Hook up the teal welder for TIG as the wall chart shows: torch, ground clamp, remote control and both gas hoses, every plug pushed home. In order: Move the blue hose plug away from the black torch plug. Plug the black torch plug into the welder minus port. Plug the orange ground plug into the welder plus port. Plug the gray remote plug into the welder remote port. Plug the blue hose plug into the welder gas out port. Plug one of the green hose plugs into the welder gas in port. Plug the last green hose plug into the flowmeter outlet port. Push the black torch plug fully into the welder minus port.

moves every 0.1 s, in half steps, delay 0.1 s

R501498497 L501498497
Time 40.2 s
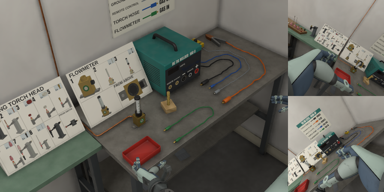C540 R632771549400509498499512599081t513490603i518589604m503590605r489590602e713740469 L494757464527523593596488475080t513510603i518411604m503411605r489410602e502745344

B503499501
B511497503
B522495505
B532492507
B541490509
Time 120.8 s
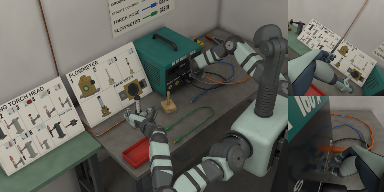C540 R554813664450570551586531541005t507528604i513552607m505538553r492536547e591726600 L484757534516523596598488486080t513510603i518411604m503411605r489410602e505745415

Ri505471486m500499500
R499496503503498503500i506471486m500500499r500501500
R497496503
R495494504
R493494504
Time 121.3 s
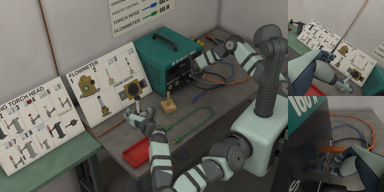C540 R554813664449568553585531542004t506528604i513551607m506538553r492536547e591727600 L484757534516523596598488486080t513510603i518411604m503411605r489410602e505745415

R493496504
R493498504
R491498505
R492496507
hold
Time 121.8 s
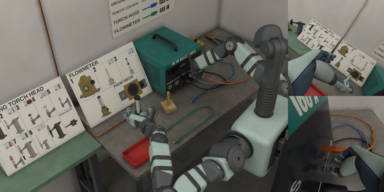C540 R554813665449568553585531542003t505529604i513551607m506538553r492537547e591727600 L484756534516523596598488486080t513510603i518411604m503411605r489410602e505745415

R492494507
R491494505
R489494506
hold
hold
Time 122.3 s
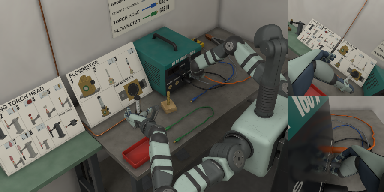C540 R554813665449568553585531542003t504529603i513551607m506538553r492537547e591727600 L484756534516523596598488486080t513510603i518411604m503411605r489410602e505745415

R493498504503498503500
R497500503506496505500
R499500503506494505500
R499502503504494505500
hold
hold
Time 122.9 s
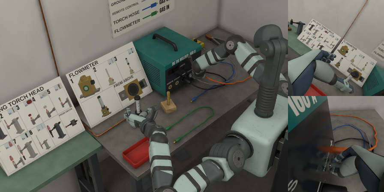C540 R554813665446565553583532545003t505529604i513551607m506538553r492537547e592727601 L484757533516523596598488486080t513510603i518411604m503411605r489410602e505745415

R497504503504500505500t510523491i506472487
R497506503506500506500t510521493i505474489
Rt509520493i504476490
Rt509519494i504477491
R497502503501498502500t509518494i503478491
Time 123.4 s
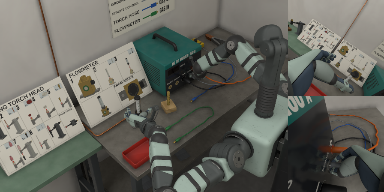C540 R554814665444563555582533546004t505528604i514550607m506538553r492537547e593727601 L484756533516523596598488486080t513510603i518411604m503411605r489410602e505745415

Ri502479492
Rt508517495
hold
R495500506i500480492
hold
hold
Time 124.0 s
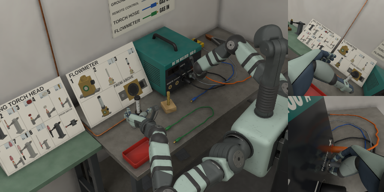C540 R555814664444563554582533546003t507528604i518550607m506538553r492537547e593727601 L484757533516523596598488486080t513510603i518411604m503411605r489410602e505745415

R497496505499500498500
R497494505497502497500
R497492503494504495500
R495490504494504495500
R495490504497502497500t507516495
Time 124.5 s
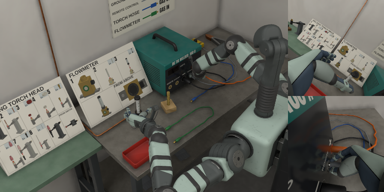C540 R555814664448567553584532543003t507528604i519550607m506538553r492537547e592727601 L484757534516523596598488486080t513510603i518411604m503411605r489410602e505745415

R495490504497500499500
hold
hold
hold
R503496497500500500500
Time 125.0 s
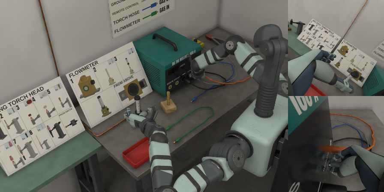C540 R555814664449569552585532541002t506529604i519550607m506538553r492537547e592727600 L484757534516523596598488486080t513510603i518411604m503411605r489410602e505745415

R511498488t508514496i497482493
R524500476500498500500i497483493
R533500464500496500500t507514496
R534502462502486499500t507511497i500486495r500500499
R531502465503476497500t506510498i499488496r500499500
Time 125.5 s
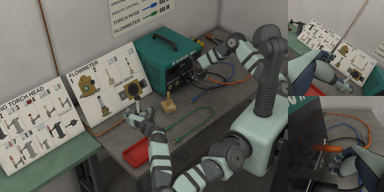C540 R559814658448569550584532544004t507527604i516550607m506538553r492537547e596722601 L484757534516523596598488486080t513510603i518411604m503411605r489410602e505745415

R527502466505470496500t506508499i499490497m500500501r500499501
R526502464505468496500t505509498m500499502r500499502
R528502462505466496500
R526502462506464498500t502512497i501488496m500500502
R523502466506464498500t501511497m500500501
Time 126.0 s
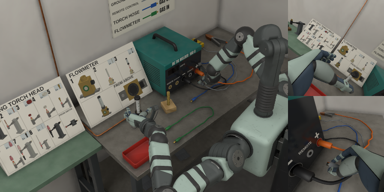C540 R566815648437569536568526569006t510525605i513551607m506537554r492535549e606716603 L484757534516523596598488486080t513510603i518411604m503411605r489410602e505745415

R520504471508464498500t501510498i502489497
R517506474508464498500r500500501
R514508477508466498500m500500501
R512508477508466498500
R510508478508464498500
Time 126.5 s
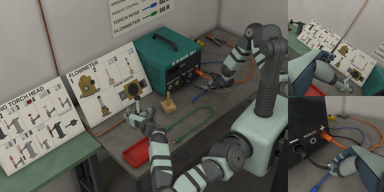C540 R569817639429569518541519589006t508525605i514550607m506537556r492535550e618716606 L484757534516523596598488486080t513510603i518411604m503411605r489410602e505745415

R510508478510464497500
R510508478510464497500t505512497i501488496
R509508476508464498500t505513497i501487496m500500499r500500499
R509508476508464499500t505512497i501488496
R509508481510466499500t504513497i502487496
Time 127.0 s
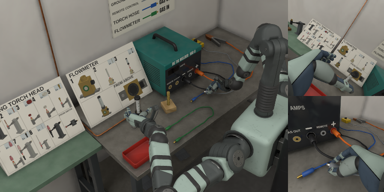C540 R571820632428570499510511599006t509525605i513550607m506537556r492535549e631721610 L484757534516523596598488486080t513510603i518411604m503411605r489410602e505745415

R507506483510468499500t504512497i502488496
R504504486506474500500t504511498i502489497
R503504489504480501500r500500501
R503506491504480501500t503511497m500500501
R504506492504482501500t502511497
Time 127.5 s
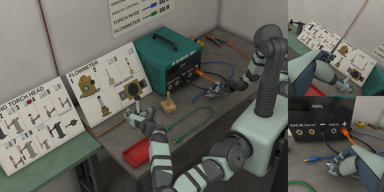C540 R572821628430570488487505599007t511525606i513550607m506537555r492535549e636726612 L484757534516523596598488486080t513510603i518411604m503411605r489410602e505745415

R504504492505482503500
R504504492505482503500
R502506493506484500500
R502506493506484500500
R503512495
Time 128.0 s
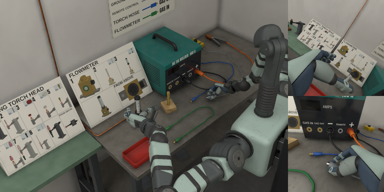C540 R573823626433571479469499595006t510525605i513550607m506537556r492535550e639730613 L484757534516523596598488486080t513510603i518411604m503411605r489410602e505745415

R503518497501496502500
R501510497
hold
hold
hold
hold
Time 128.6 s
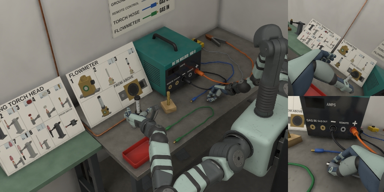C540 R573826626433570477466498594006t510525605i513550607m506537556r492535550e639733614 L484757534516523596598488486080t513510603i518411604m503411605r489410602e505745415

R499500498
hold
hold
hold
Rt501505499i501494499
Rt500499500i500499500
